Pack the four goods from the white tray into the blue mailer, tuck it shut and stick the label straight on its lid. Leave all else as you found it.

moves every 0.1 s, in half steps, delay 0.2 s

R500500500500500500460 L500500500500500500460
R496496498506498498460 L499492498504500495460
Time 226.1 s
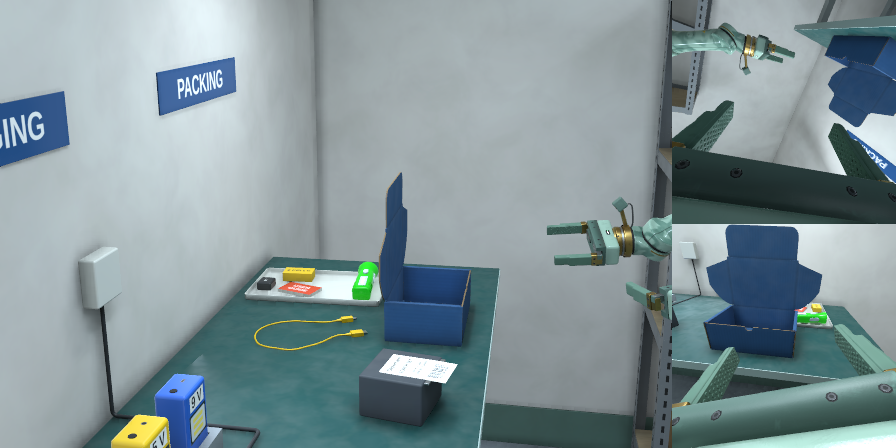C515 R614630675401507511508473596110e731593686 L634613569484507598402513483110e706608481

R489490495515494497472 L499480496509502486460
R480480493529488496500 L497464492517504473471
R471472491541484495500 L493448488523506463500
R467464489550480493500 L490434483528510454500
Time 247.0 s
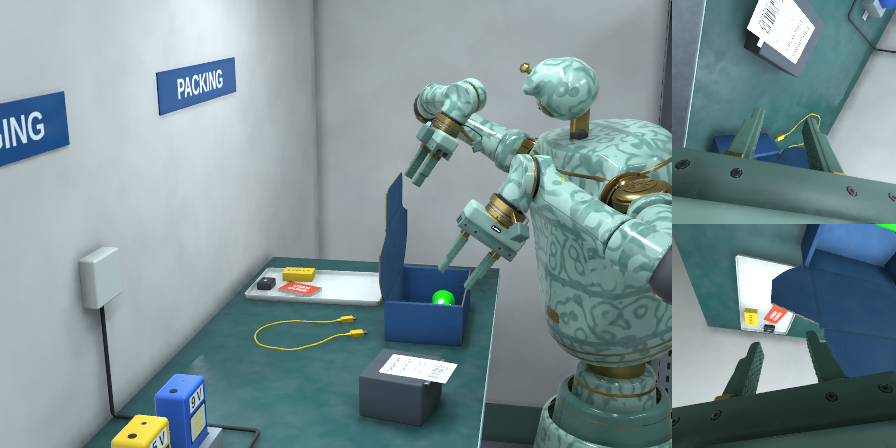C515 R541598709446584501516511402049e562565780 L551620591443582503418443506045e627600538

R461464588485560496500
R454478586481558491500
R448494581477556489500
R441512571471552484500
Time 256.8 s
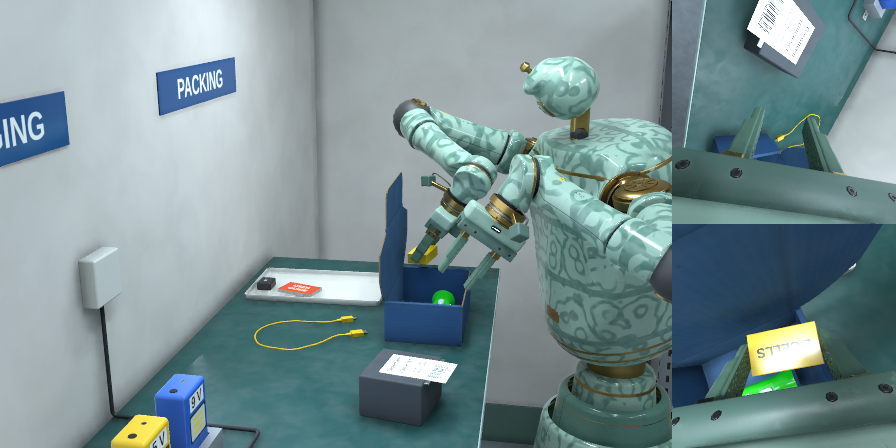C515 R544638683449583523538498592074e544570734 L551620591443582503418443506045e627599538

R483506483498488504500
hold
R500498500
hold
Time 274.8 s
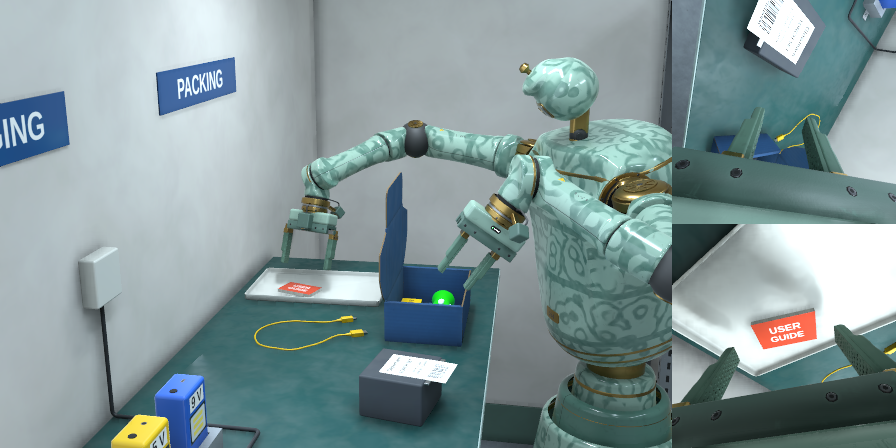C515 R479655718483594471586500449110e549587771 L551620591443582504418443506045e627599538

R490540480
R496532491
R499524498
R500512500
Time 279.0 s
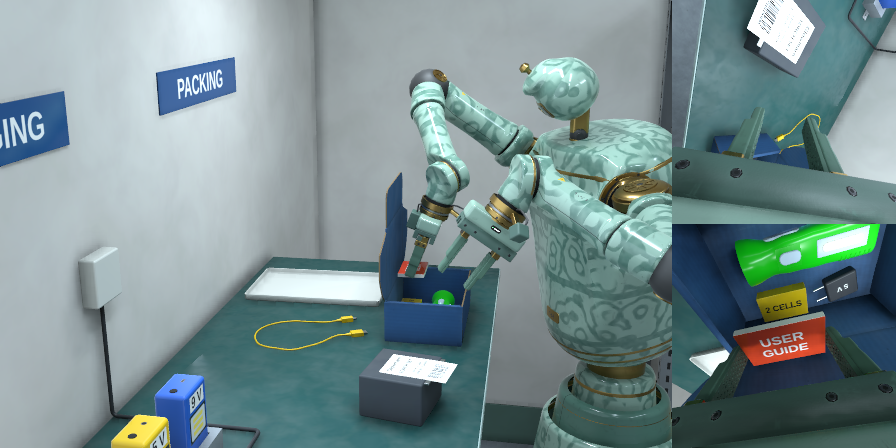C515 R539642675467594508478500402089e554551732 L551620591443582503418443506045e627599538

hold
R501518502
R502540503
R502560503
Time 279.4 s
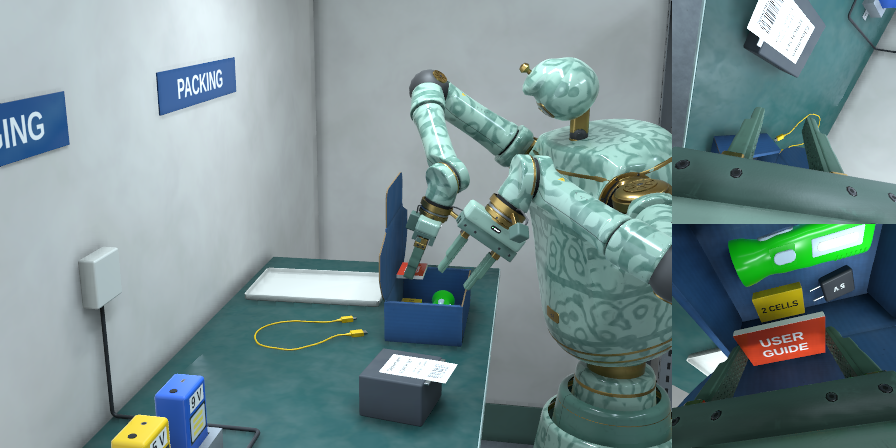C515 R539643675466594507478500402089e554551731 L551620591443582504418443506045e627599538

R501566502
R500554500
R501538502
R503526500
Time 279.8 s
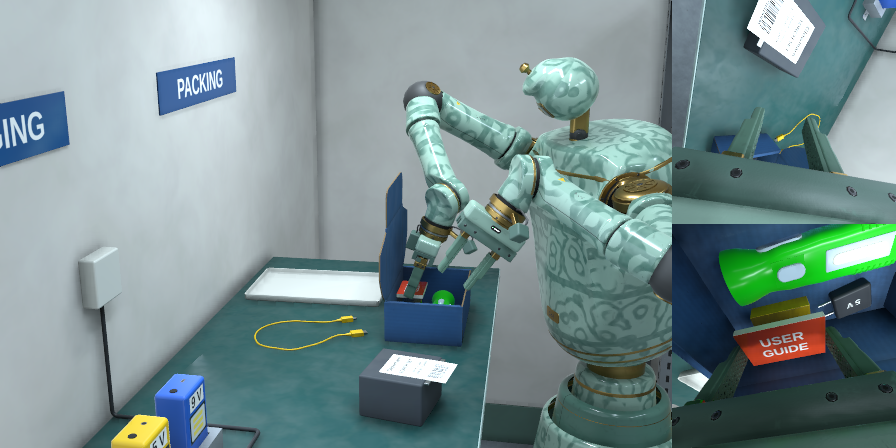C515 R539655675467594508478500402089e550557727 L551620591443582504418443506045e627599538

R503520500
R500510500
hold
hold
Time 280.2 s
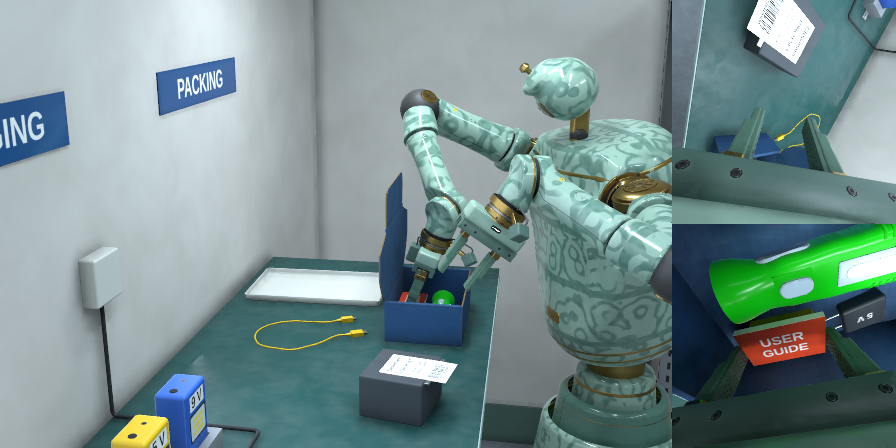C515 R539661675466594507478500402089e548561725 L551620591443582504418443506045e627599538

R500500500500500500509
hold
hold
hold
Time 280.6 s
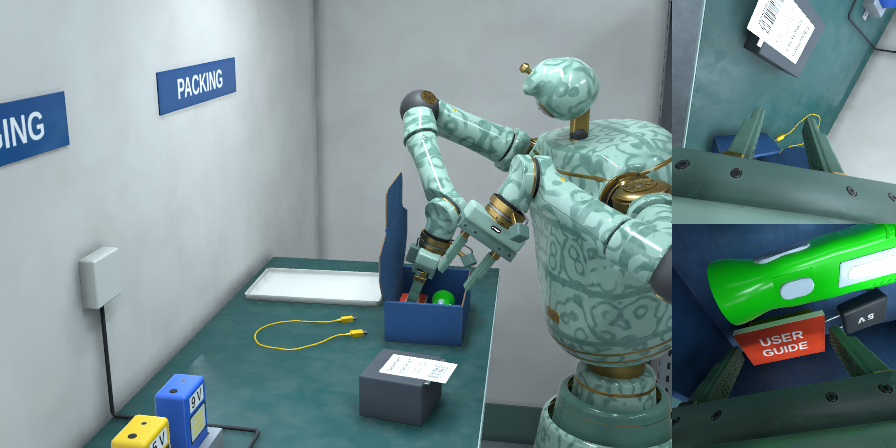C515 R539661675467594507478500402098e548562725 L551620591443582504418443506045e627599538

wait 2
R503492500 L503494500
R503480500e509478498 L503480500e504486502
R501462502500502503500e518460497 L503462500501500502500e508470504
R503448500e523446498 L504446502e506458505
R503446500500500500500e523446501 L504444502e502458506
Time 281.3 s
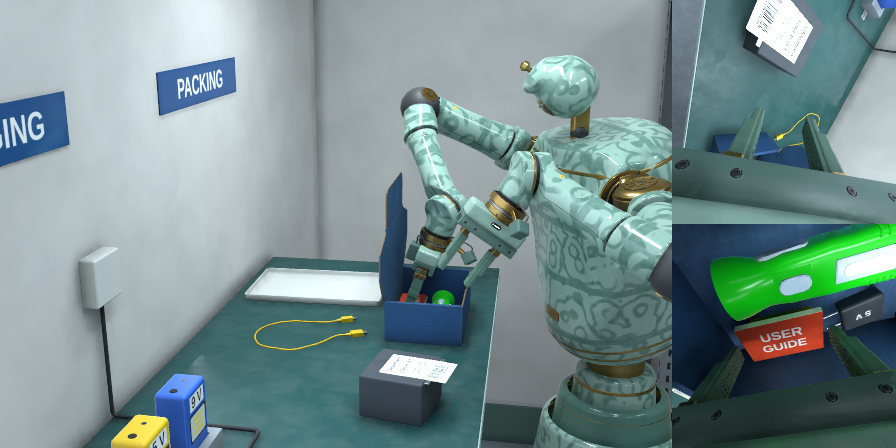C515 R539658675466594508478500402098e549560725 L551617591443582504418443506045e627598538

R500448500e521448502 L500448500e502458506
R500456500e516456501 L500456500e505460506
R503458500e514458499 L501458502e505458506
R500456500e514456499 L500456500e505456506
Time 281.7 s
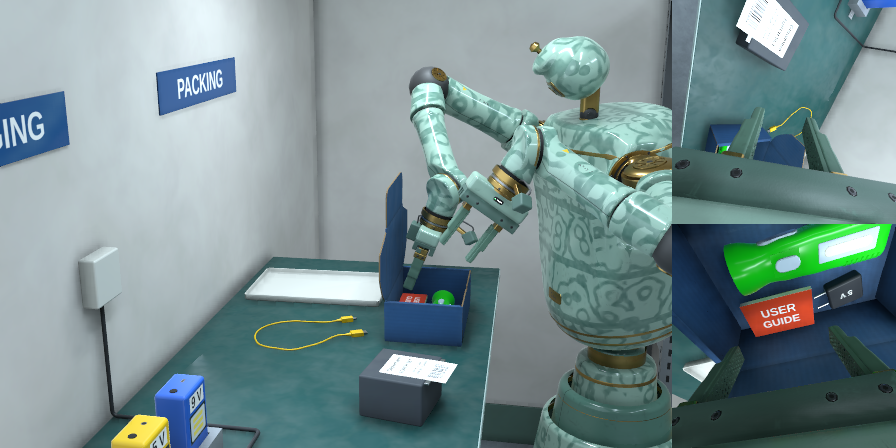C515 R539647675466594508478500403098e553549725 L551606591442582504419442505045e628590539

R500460500e514458499 L500460500e506458505
R500472500e510468497 L500472500e506464505
Re505482496 Le505478504
hold
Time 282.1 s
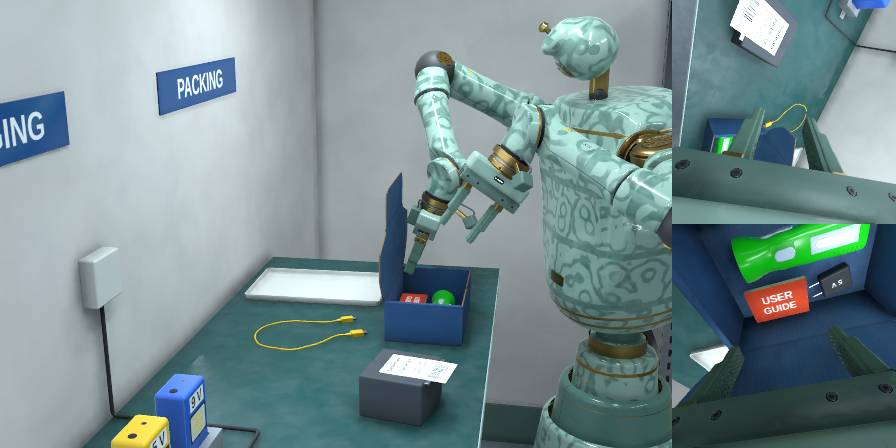C515 R539639675466594508478500403098e556540725 L551598591442582504419442506045e629581541

L500500500
hold
R501496502500500500500 L500496500
hold
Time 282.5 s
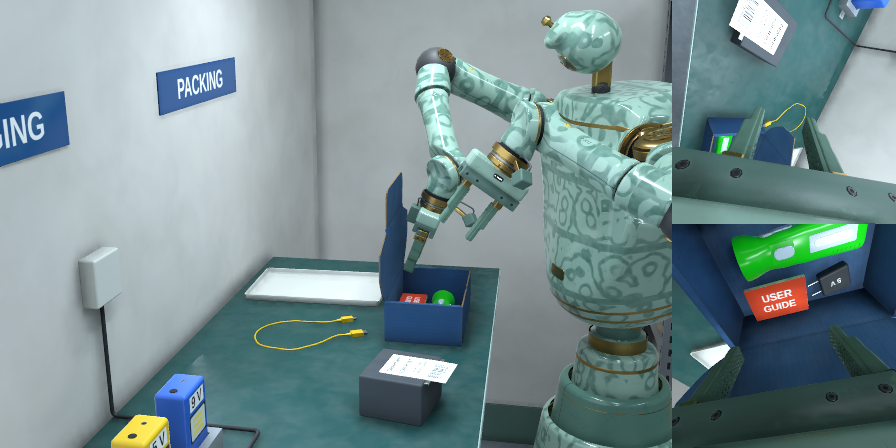C515 R539639675466594508478500403098e557538724 L551597591443582504418442505045e630578541

B498503496
R500498500 B494509489
B490516480
L505498496500500500500 B486522472
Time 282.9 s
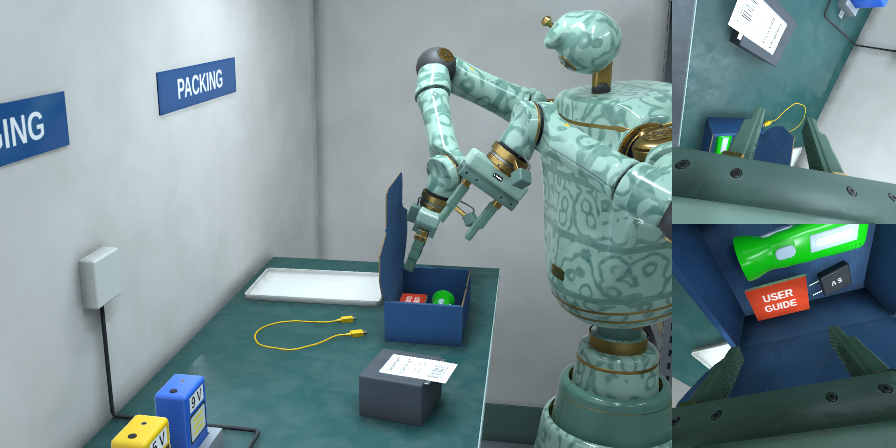C515 R539638676466594508477500403098e557538724 L550597592443582504419442506045e630578541

B482528464
B479533458
B478538454
B476540451
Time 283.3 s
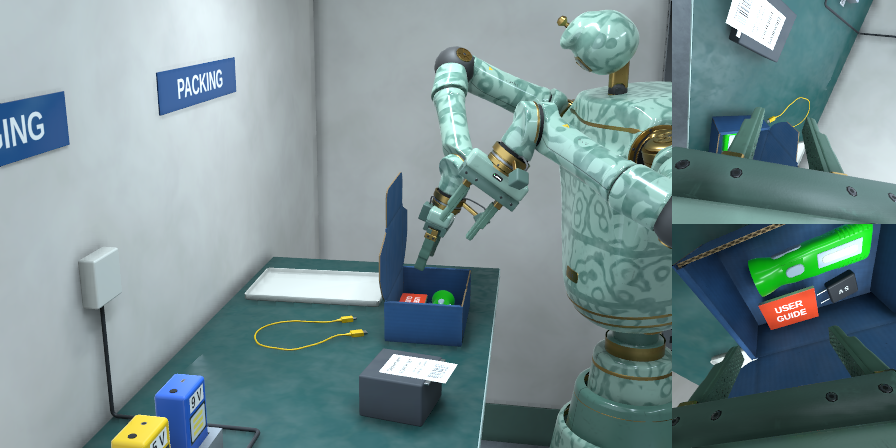C515 R547638677467594511469500405098e568538724 L551597592443582509419443513045e626578536

B476541449
B476541449
B477540451
B477537454
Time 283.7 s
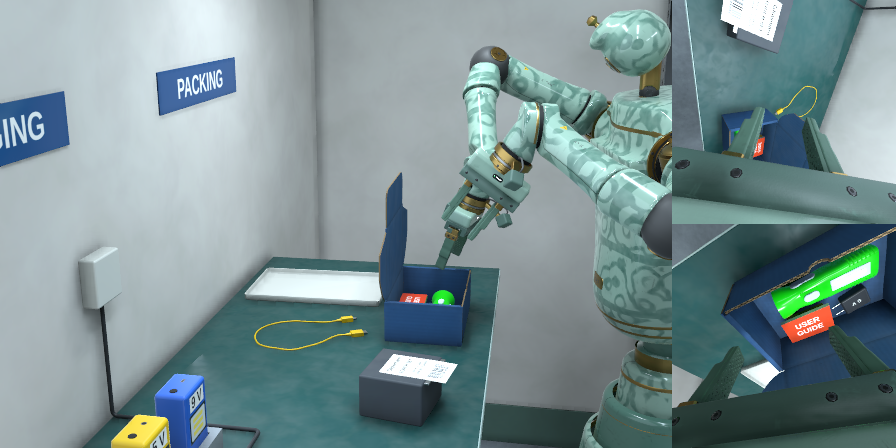C515 R561638678469594515455500411098e587538722 L553597593445582517422442524045e619578527

B480532459
B483527466
B487521473
L500500503 B491515482
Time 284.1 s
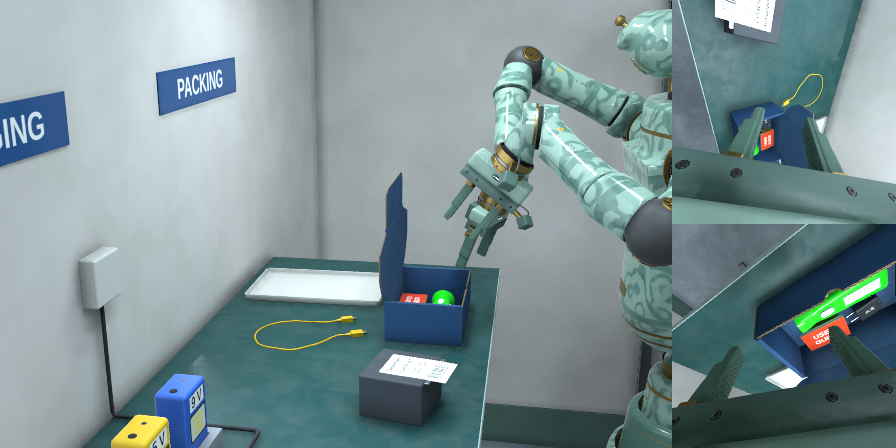C515 R573638677471594519444500417098e605538717 L554597594448582524426442534045e610578520

B495508490
hold
hold
hold
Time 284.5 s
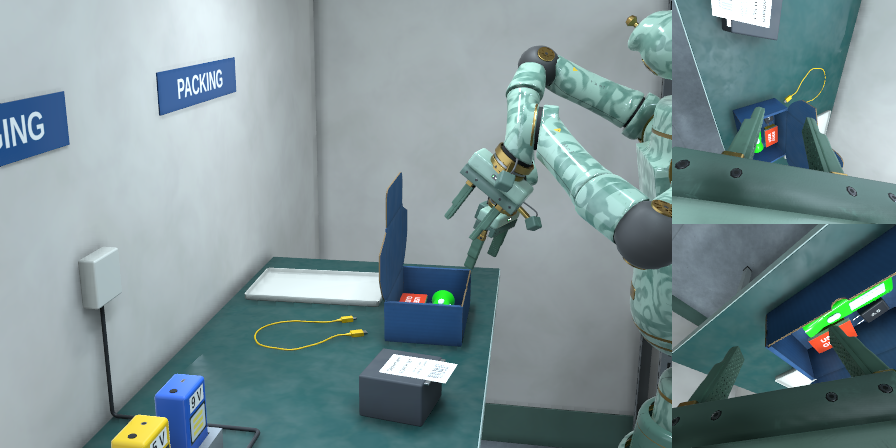C515 R577638676472594521440500420098e613538714 L554597594449582527427442538045e606578517

hold
R502498499500498500460
R500494503496492495460 L495502504500500497500
R499490506493484488461 L490504507500500493500
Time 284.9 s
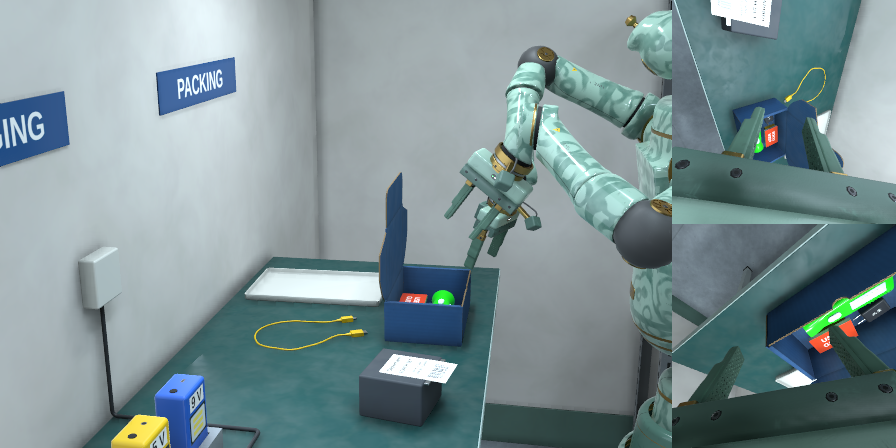C515 R577638676472594521441500420098e613538714 L554597594449582527427442538045e606578517

R497486510490474480500 L483508510501498487500
R495482514488464477500 L478510511501498484500
R493476520485458473500 L473512515501498482500
R490472527485456473500 L469514518503496480500
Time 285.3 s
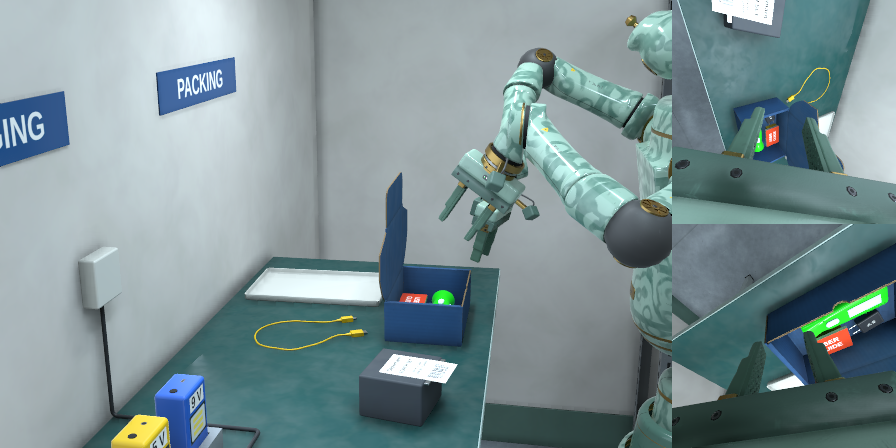C515 R576636677479597512453501412045e614539721 L551598596454585527424447537045e604579519

R486470535485452476500 L461520521503496478500
R481468541485448479500 L458522524505496476500
R473464555484444485500 L457526526508496474500
R469464565484442492500 L459526528511496475500
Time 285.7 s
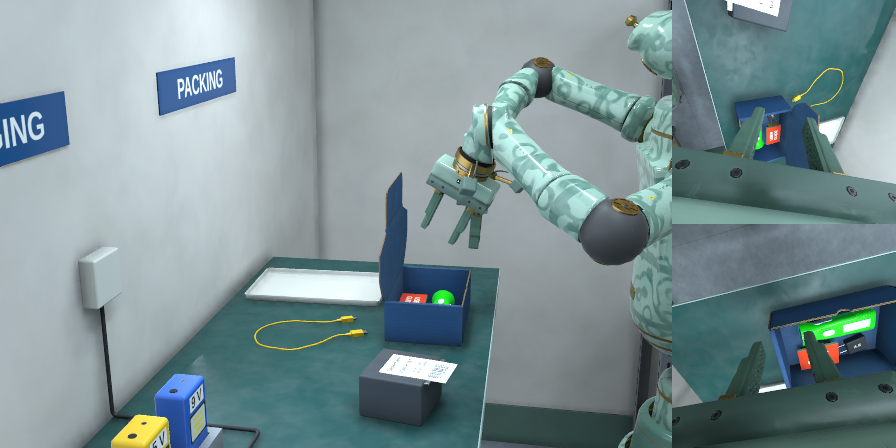C515 R574630683496600497483497401045e618546735 L544602599467590527416459534045e597580526

R460464574484440502500 L459528528514496475500
R454468576483440510500 L460530530515496477500
R450472574481444519500 L463530530518496477500
R449478570480448527500 L466528528519496479500
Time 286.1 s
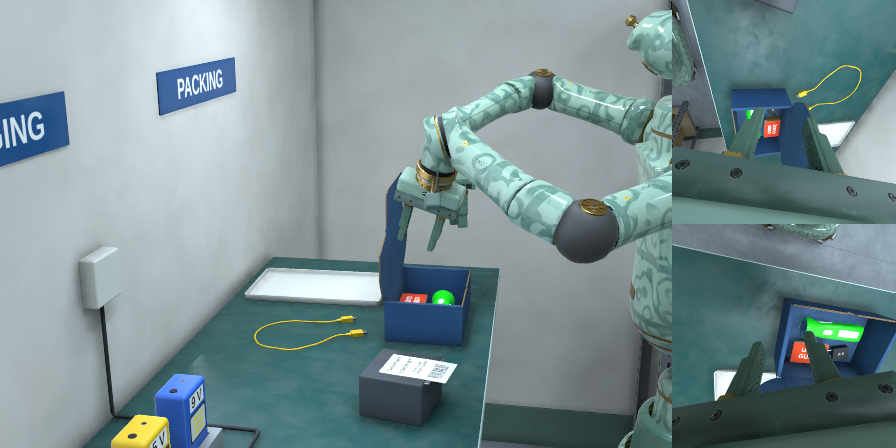C515 R566623697504599485524485404045e622553745 L535608605484593534408473529045e590582535

R449484560479450533500 L467526526520496480500
R451488548479452535500 L469524525522498479500
R452492540479452535500 L471524524522498479500
R455496533477454537500 L474522522521498482500
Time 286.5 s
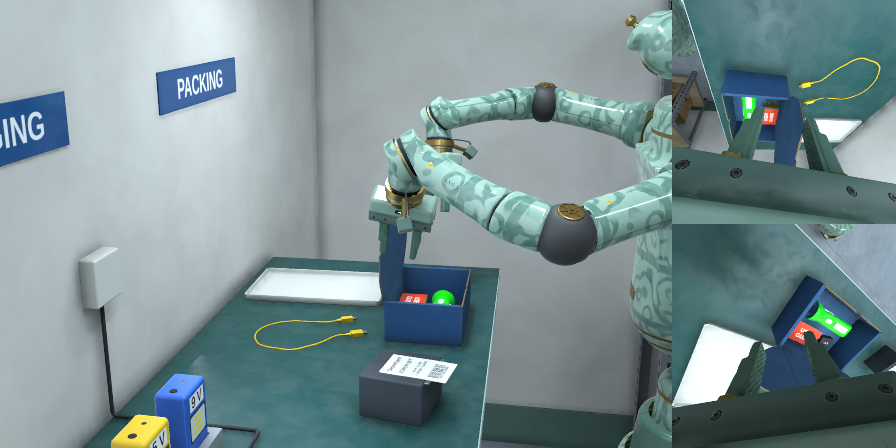C515 R557619709495596472557479420045e626562752 L528613611496589545404484524045e585585544

R459500525476452535500 L478518521518498484500
R464504519478454534500 L481514519518500487500
R467506512479456533500 L485512513515500489500
R473506507481460529500 L487510509511498492500
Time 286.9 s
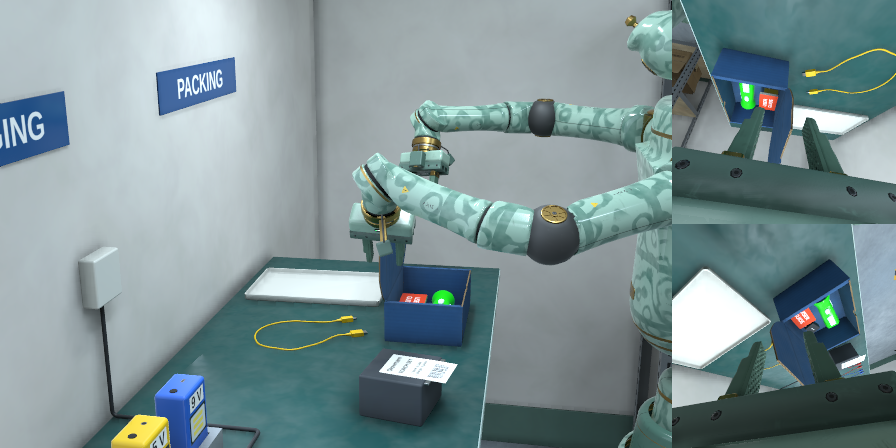C515 R546618717485585450586487452045e627572754 L522618616509580559402495522045e582588553

R480504503485468521500e474534465 L490506507508498494500
R487502499491480514500e480528473 L495502506506500495500
R494502499496490508500
hold
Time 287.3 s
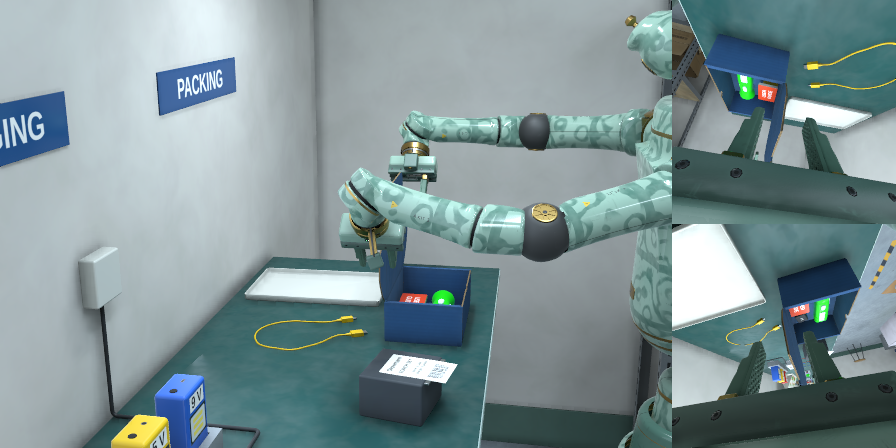C515 R541620718486575436597498477045e622579748 L519621618513575565402499521045e580589559

hold
L502500499
R502500499500500500479 L501502502500500500479
R502510489 L504510509500502500500
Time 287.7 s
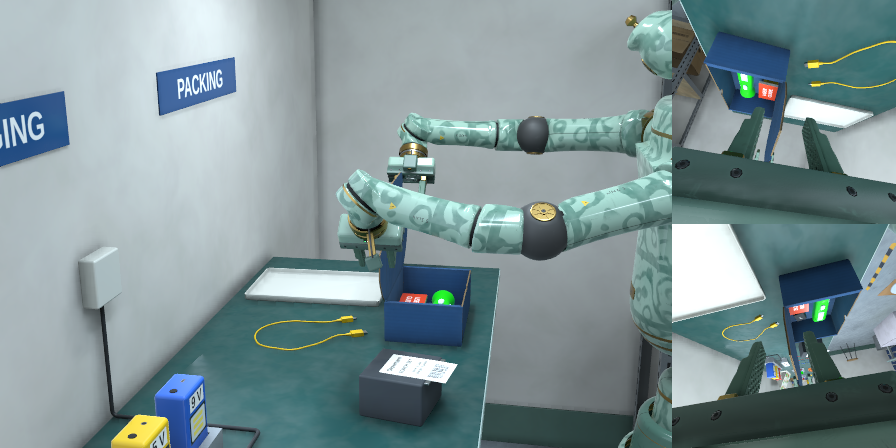C515 R540620718486574435598500479045e620581746 L519620618514574566402500521045e580589560

R502520476499500498500e502524496 L509518518
R499530468 L511528525499502498500
R497534465 L509534528
R495532469 L507530527
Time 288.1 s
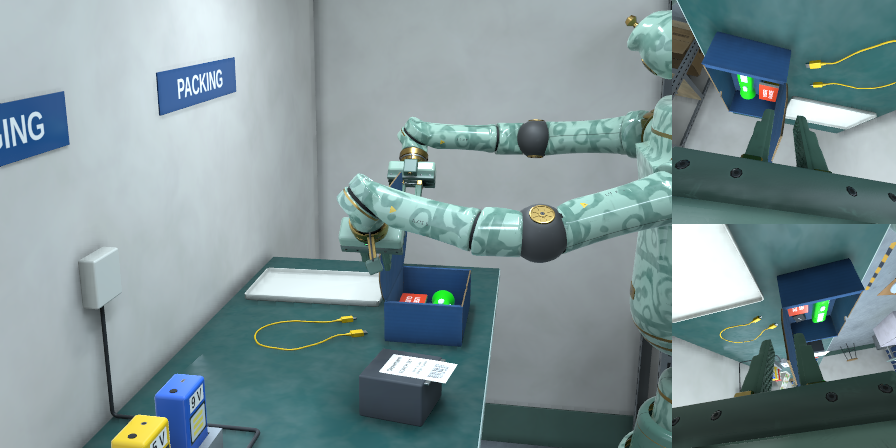C515 R541623715487574434598499479024e620583746 L520623621515574565402500522024e580590561

R497526475 L505522521
R498514487 L504510509
R501504494502502499500 L502502503
hold
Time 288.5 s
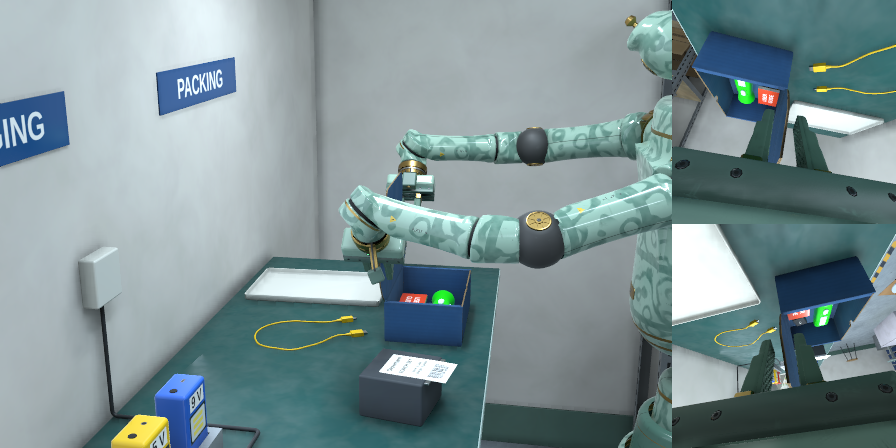C515 R540629709487574434598499480024e619588743 L521629625516574565403501523024e580593563

hold
hold
R500498500
hold
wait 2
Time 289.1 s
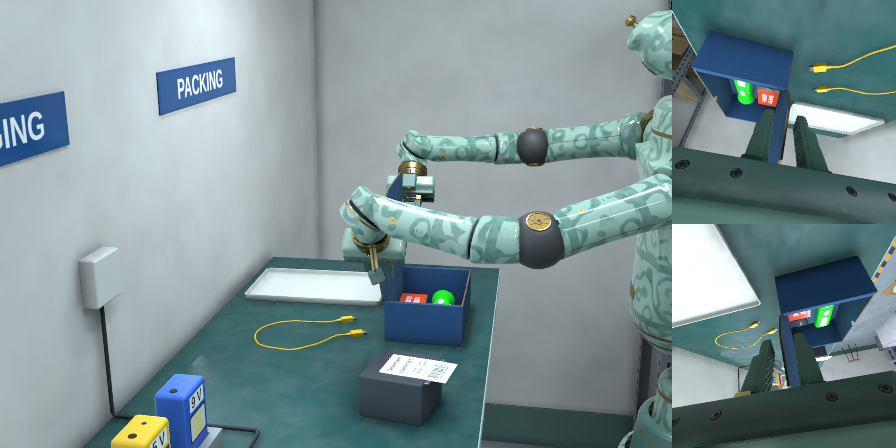C515 R539629709487575435598499479024e619588743 L521629626515574565403501522024e580593564

R506498498500510500497 L506498498500490500497
R513498498500522500497 L513498498498478501497
R519498496501532502497 L519498496500468500497
R521496492501538502497 L523498498501460502497
R523498488500548500497 L527498500501452502497
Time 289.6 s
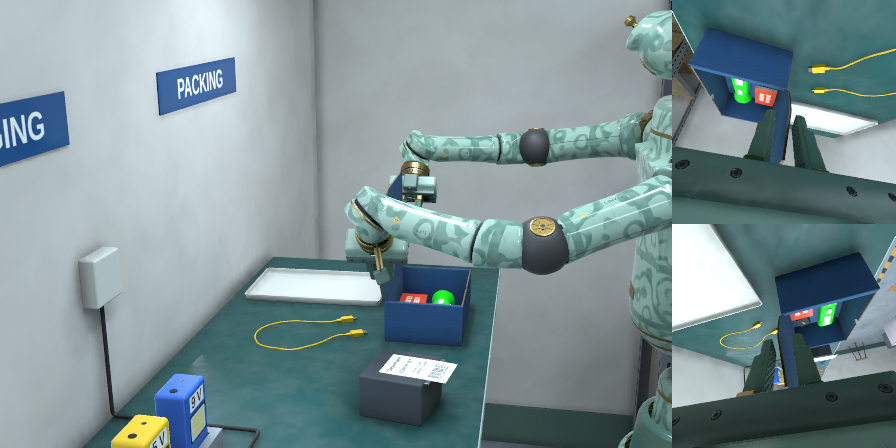C515 R540629708482575436596499472021e623589747 L522629626510575566401500515021e582595559

R528498484498554501497 L531498502500446500497
R530498480498556501497 L532498506500444500497
R526498478498554501497 L531498512502446499497
R519498476500552500497 L529500513502450499497
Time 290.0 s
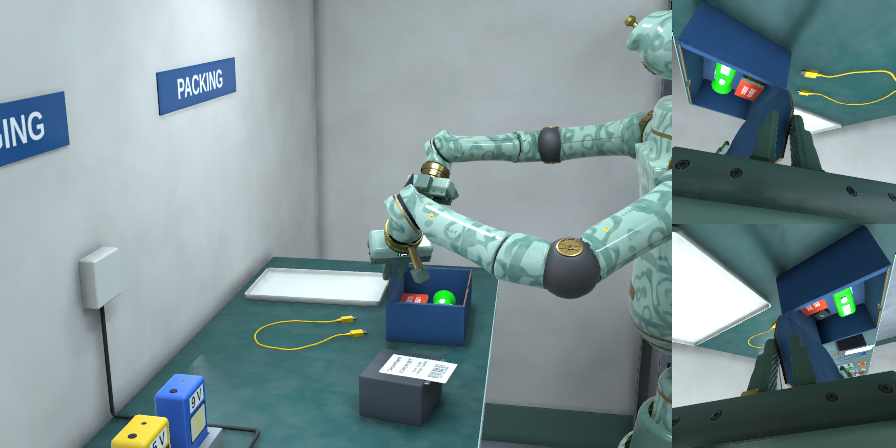C515 R545629706462575446581500442015e635589758 L527629626488575565402500482015e589599544

R518500474499548498497 L526498515503452500497
R514498472497546500497 L523498518500452500497
R513500473500546500500 L523500521502452499500
R508500474500550500497 L518500521500452500497
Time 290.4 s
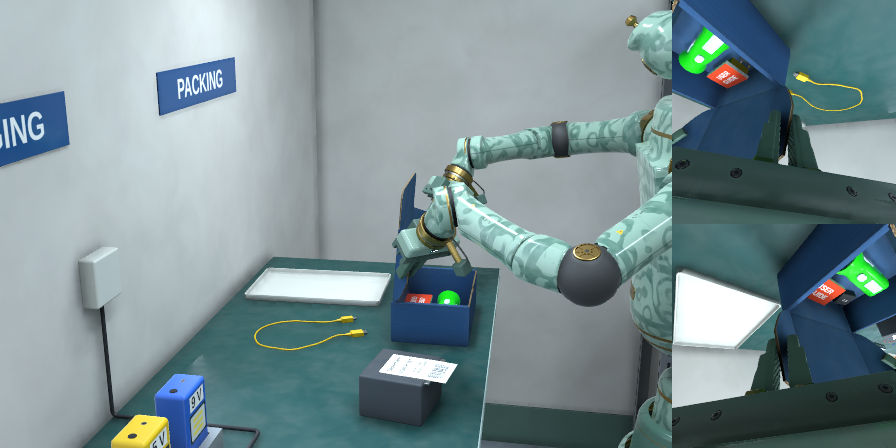C515 R549629702445575464554500416010e640587762 L533629628465575556415499447010e593600538

R507500472500552500500 L519500523500450500500
R504500475500558500500 L513500521500442500500
R501500472498560501500e439502451 L513500525500440500500
R501502467499560506500 L513504528501438504500
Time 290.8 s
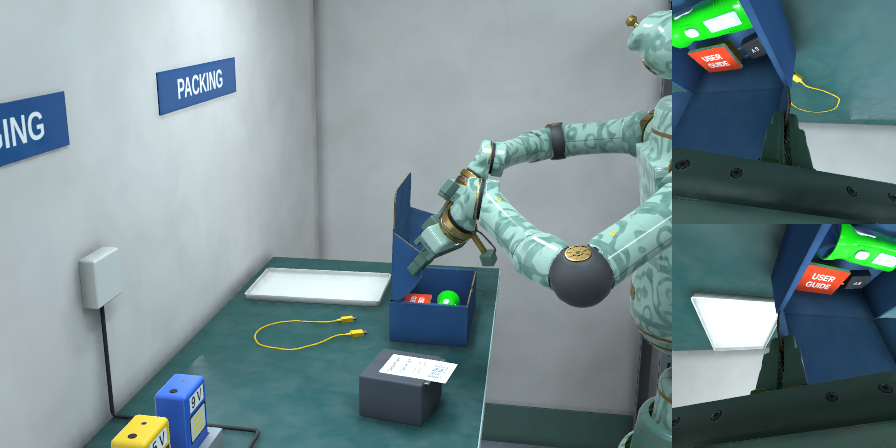C515 R552629696435575485523500403003e636588759 L538629632448574542437500422003e591602543

R504508468501558512500 L515508527504442512500
R511518472503546528500 L521520519510454527500
R521530477504532542500 L525530511512468541500
R524538485506516552500 L528538501515482551500e533554501
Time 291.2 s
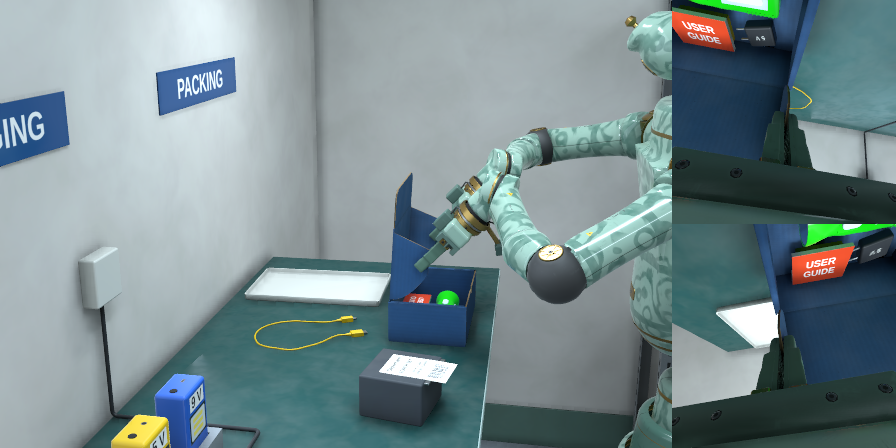C515 R552630690432572514481501402003e623589747 L541629638432571517475500403003e586606558

R524542492510504555500e519566486 L525542497513494555500e533540484
R522542499516494548500e522546496 L518542491507506550500e524522472
R517540503516488538500e520528503 L513538491499514543500e516508471
R514532505513486528500e515514507 L507528490495514531500e509500476
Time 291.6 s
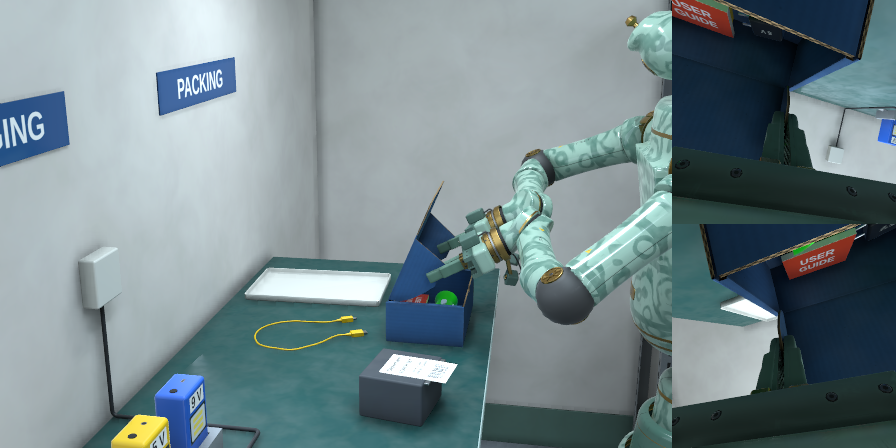C515 R557636687414543527468496405003e623602741 L546636639410542512489506401003e592617560

R509524506510490517500 L504520492495510521500e504498485
R505514504505494506500 L502512496495504511497
hold
hold
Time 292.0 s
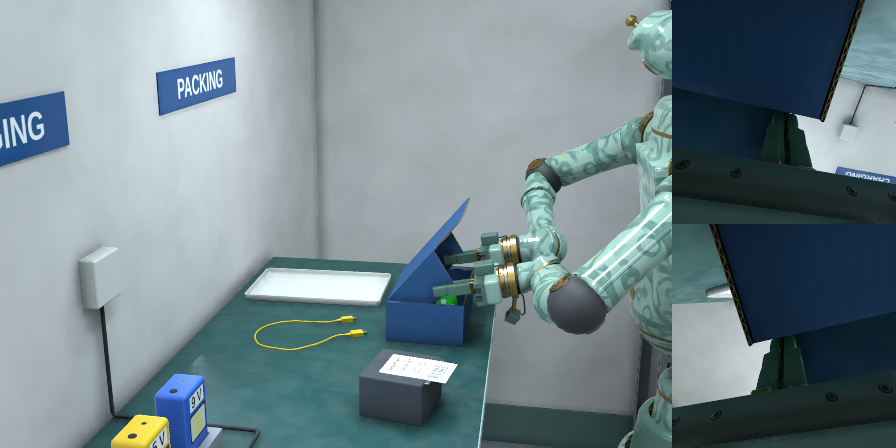C515 R559642688404518523477499403003e626606742 L548642637404518521479502402003e594618555

R503504500 L498500501499500498506
hold
hold
hold
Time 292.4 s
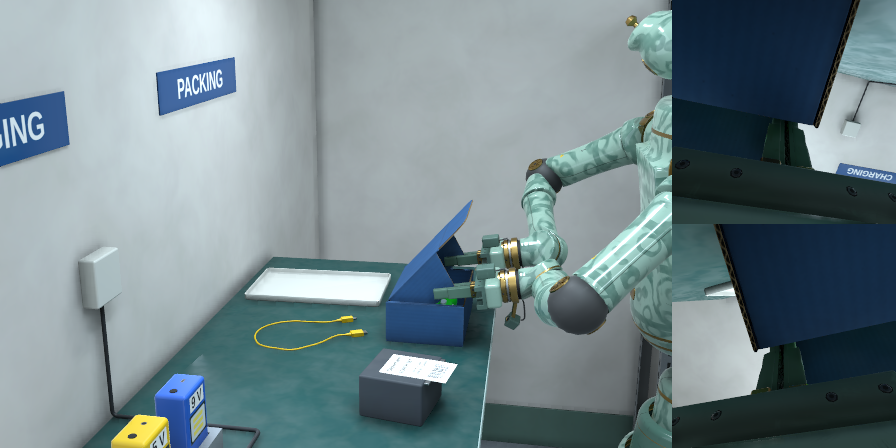C515 R559642688404517522478499403003e626606742 L548642637404517521479502402002e595618554

R500500500500500500500
hold
L500500500
hold
R500500500500500500540
R500500500500500500540
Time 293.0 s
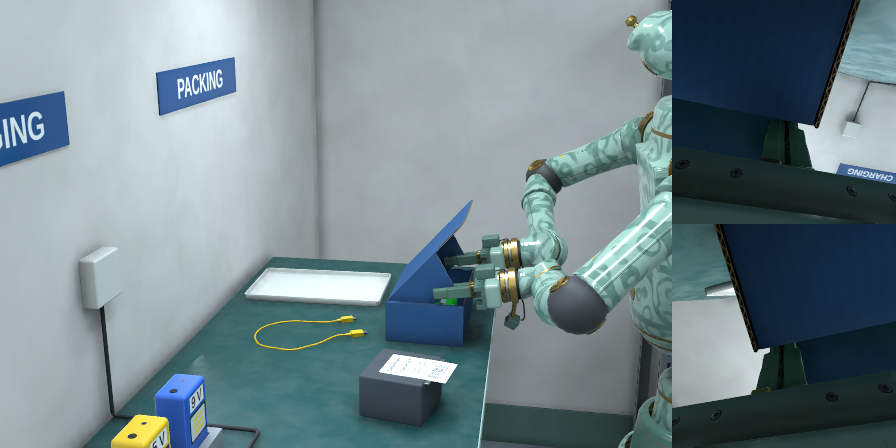C515 R559642688404517522477500403002e626607742 L548642637404517522478502402002e594618554

R500500500500500500540
R501498502498500501540
R501498502498500501540
R500500500500500500516
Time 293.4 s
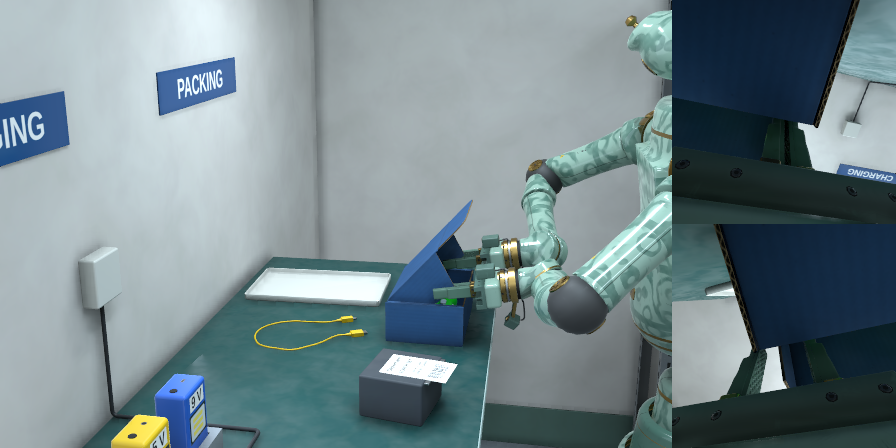C515 R559642688404517523477500403044e626607742 L548642637404517522478502402002e594618554

R500500500
hold
R507498500499498498500
R524496495501498494500
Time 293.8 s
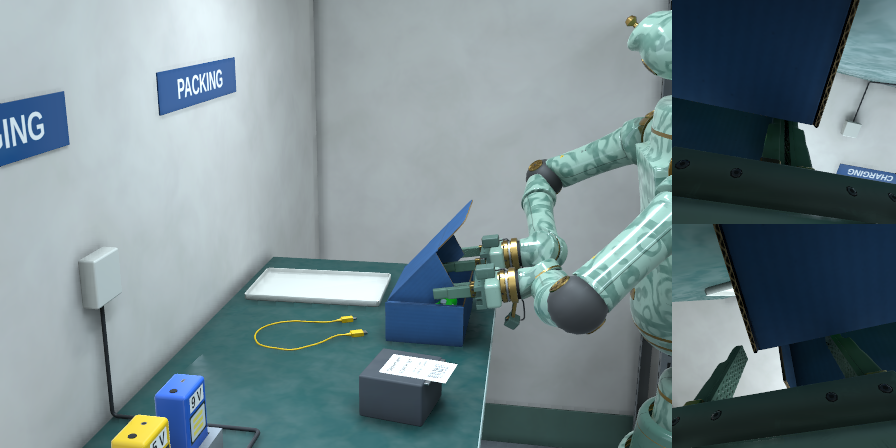C515 R559642688404517522477500403090e626607742 L548642637404517522478502402002e594617554

R535490494506496491500
R538480494510490483500e504478519
R535468497518484474500e499450528
R533460498526478464500e496428535
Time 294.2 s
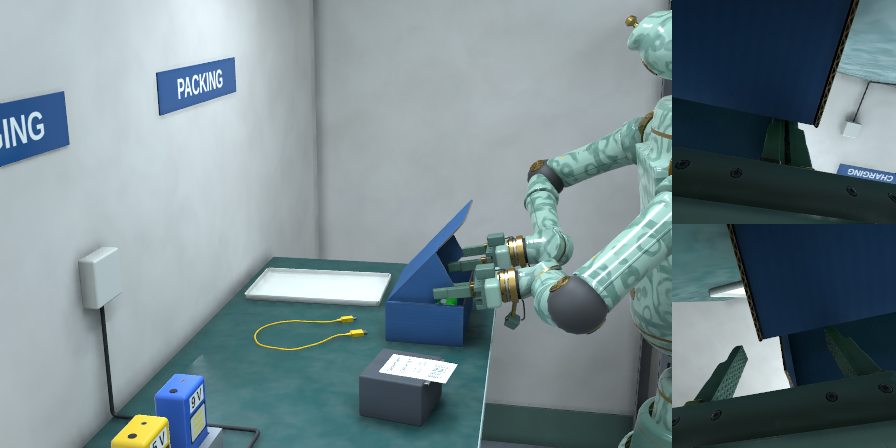C515 R563641687404520521479502402090e628607743 L548642637404517522478502402002e594617554

R530454500529474459500e495414534
R527450500531472455500e494400532
R522446499531470455500
R516438495530468453500
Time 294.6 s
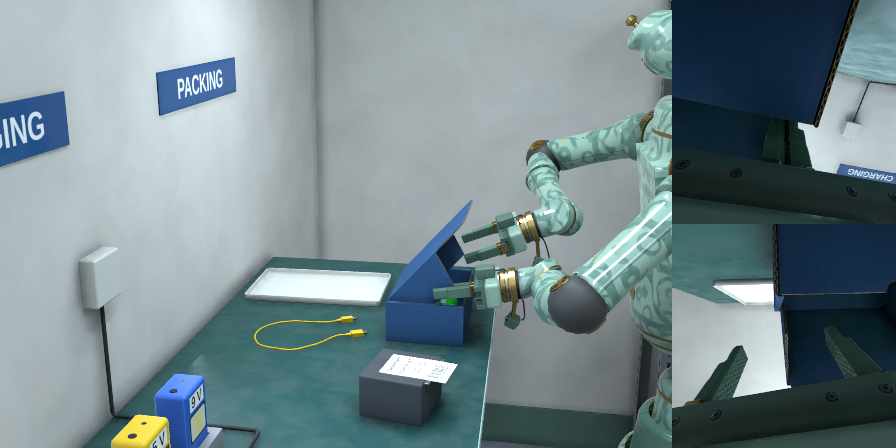C515 R570634687409539512496521402090e627594750 L548642637404517522478502402002e594617554

R510432490528466454500
R503424483526464454500
R494416475521462457500
R482408466516460461500
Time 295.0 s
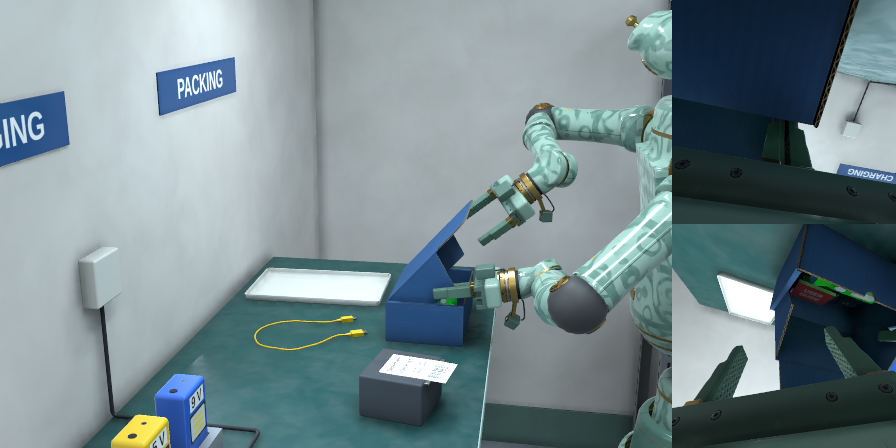C515 R574622686424564505527538412090e627572754 L548642637404517522478502402002e594617554

R471408457514460465500
R460414450512462469500
R452428441513460471500
R440450435518458474500
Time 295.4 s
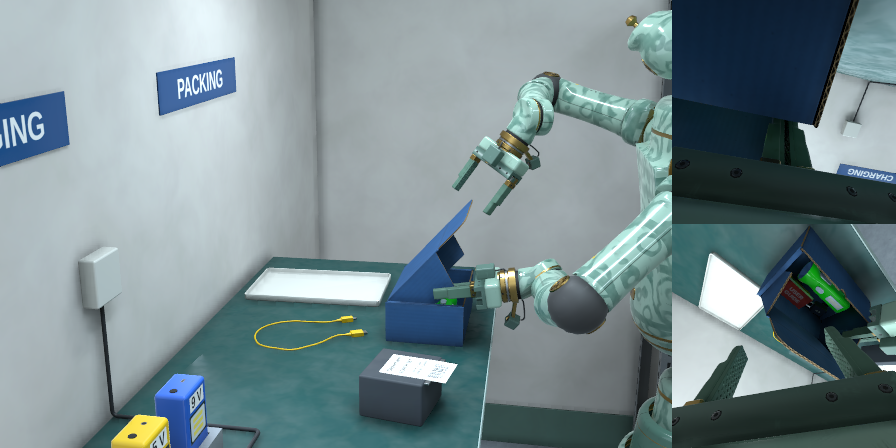C515 R570604680445583496560537429090e626554750 L548642637404517522478501402002e594617554

R431482434527456480500
R429520438537458486500
R448554449538464487500
R490576463525476487500
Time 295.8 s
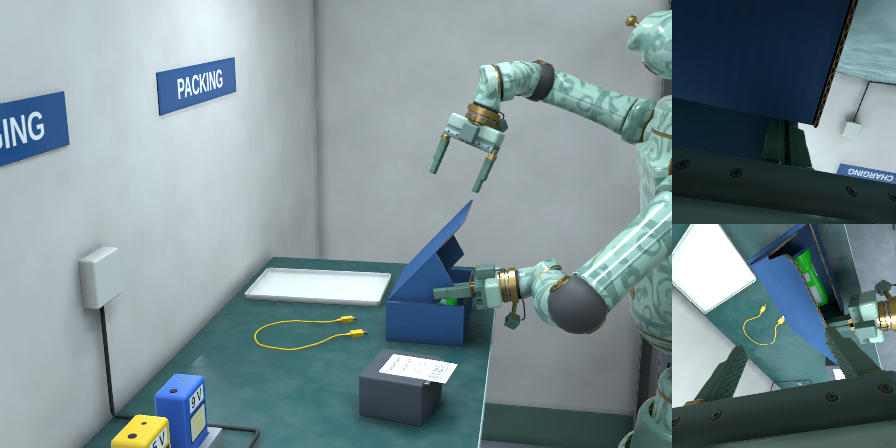C515 R558593667463593495584531455090e616547732 L548642637404517522478501402002e594618554

R522590479511486482500
R528604491501494474500
R513612498494500468500
R489612505492502466500
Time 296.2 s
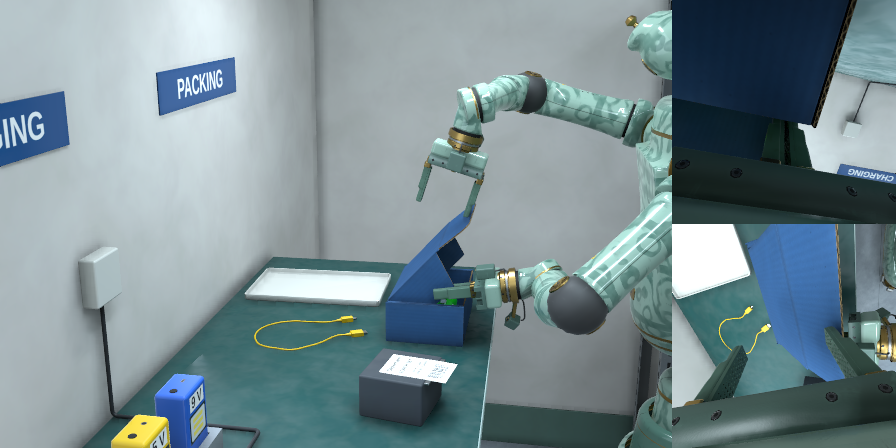C515 R554607658474596506594526478090e607553717 L548642637404517522478501402002e594618554

R468596511493500470500
R459572512497500485500
R459548512
R464528512502502506500
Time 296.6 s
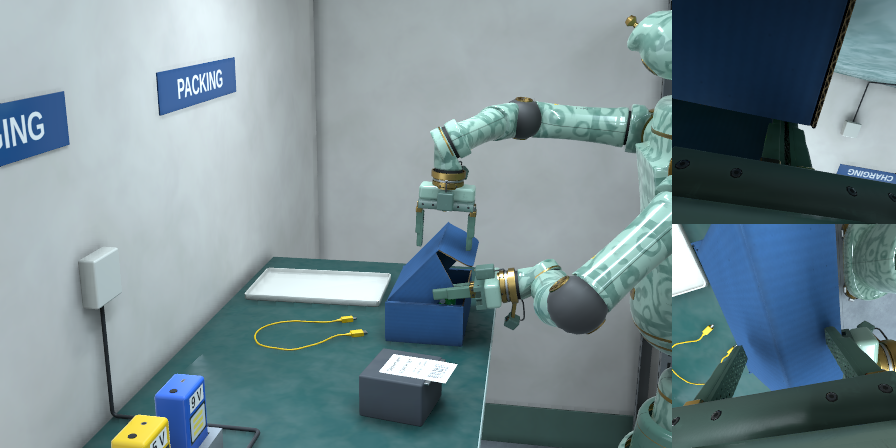C515 R554627658498600501598502478090e604568711 L548643637404517521479501402002e594618554

R471516511503502508500
R483508507
R498504504500500500500
R510504500498500491500
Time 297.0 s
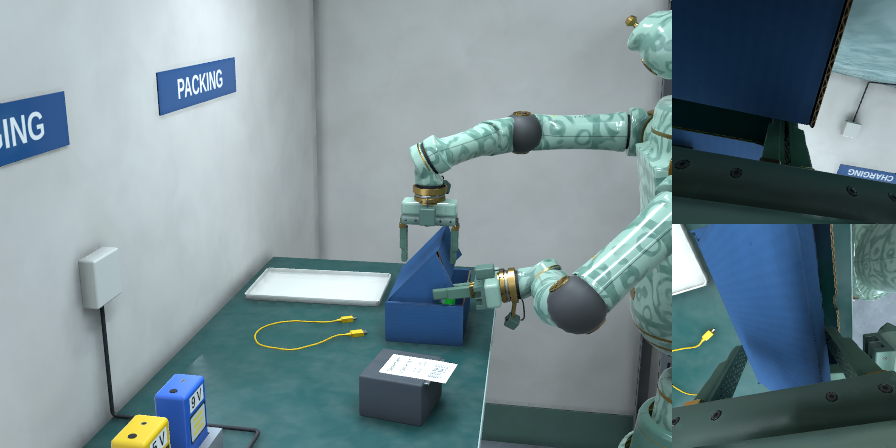C515 R547633660499600500597501478090e603573706 L548642637404517521479501402002e594617555

R518506497495500484500
R519506496496502481500
R518506497497502482500
R512504499498500491500
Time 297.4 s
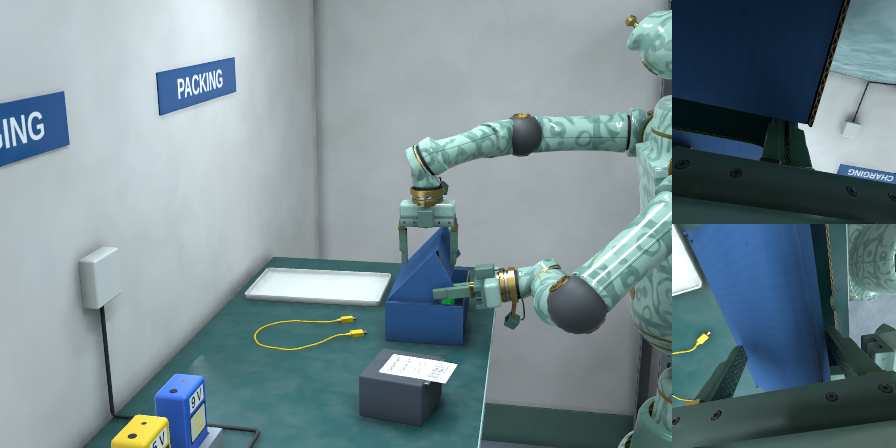C515 R548634660505600499597495478090e602574704 L548642637404518521479501402002e594617555

hold
hold
hold
L500498500500500500511
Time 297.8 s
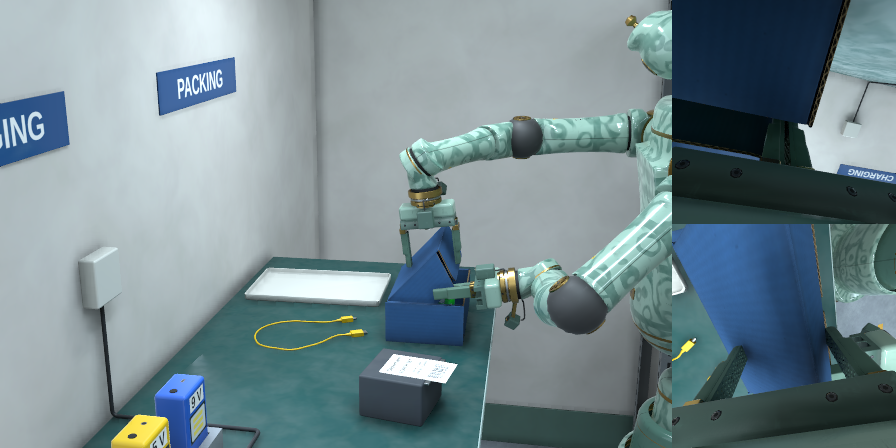C515 R550635659513599497597487478091e602575702 L548642637404517521478501402002e594618554

hold
hold
hold
hold
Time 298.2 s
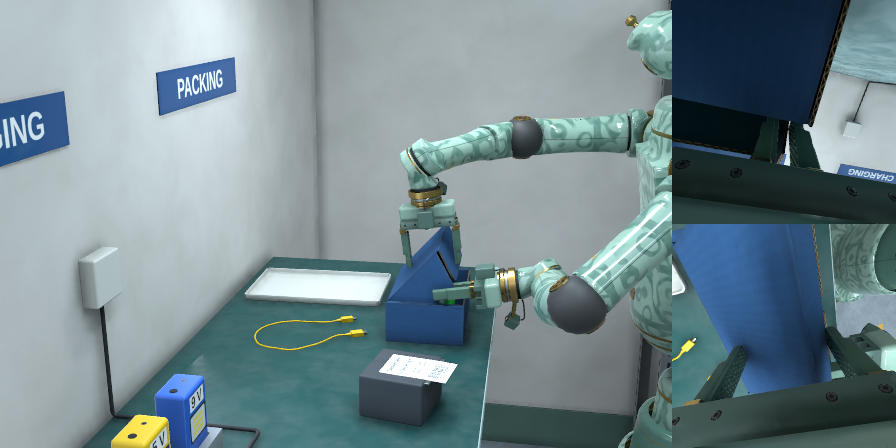C515 R550635659512599497597487478091e602575702 L548642637404517521478501402013e594617555

L504500499
L513500498
L528500494
L543500491
L553500488e520520490
R503506500501500502500 L556500489e520520493
